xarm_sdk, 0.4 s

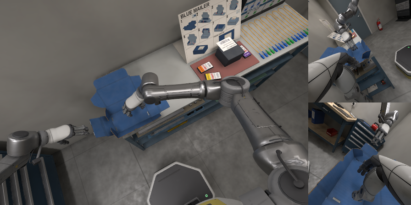R 600 -8 946, 1 2 -100, 2 100 2, 58, tips 13 15 134, 25 89 135, 7 88 136, -11 89 131. L 600 321 992, 0 -5 -100, -6 100 -5, 94, tips 10 4 134, 25 -105 136, 7 -107 135, -10 -44 71. Base. Camera 278 -17 1786, 35 -11 -93, -46 -88 -7
right.set_servo_cartesian([599.7, -8.4, 945.8, 179.1, 0.3, 178.6])
right.set_gripper_position(474)
right.move_thumb(12.7, 14.6, 134.1)
right.move_index(24.7, 88.9, 135.4)
right.move_middle(6.9, 88.4, 135.7)
right.move_ring(-11.1, 89.2, 130.9)
left.set_servo_cartesian([600.1, 320.6, 991.6, -176.9, -0.3, -176.5])
left.set_gripper_position(769)
left.move_thumb(9.7, 3.8, 133.9)
left.move_index(25.5, -105.0, 135.7)
left.move_middle(6.6, -107.5, 135.2)
left.move_ring(-10.5, -43.6, 71.3)
base.move(0.0, 0.0, 0.0)

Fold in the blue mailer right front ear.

right.set_servo_cartesian([567.2, -55.0, 983.9, 167.2, 1.4, 165.5])
right.set_gripper_position(481)
right.move_thumb(12.6, 13.5, 134.1)
right.move_index(25.0, 88.8, 135.7)
right.move_middle(7.1, 89.0, 135.0)
right.move_ring(-11.1, 89.0, 130.9)
left.set_servo_cartesian([587.4, 235.8, 1006.3, -178.3, -0.4, -162.9])
left.set_gripper_position(718)
left.move_thumb(10.0, -4.9, 134.9)
left.move_index(25.4, -101.9, 136.2)
left.move_middle(6.6, -101.3, 135.2)
left.move_ring(-10.5, -43.6, 70.3)
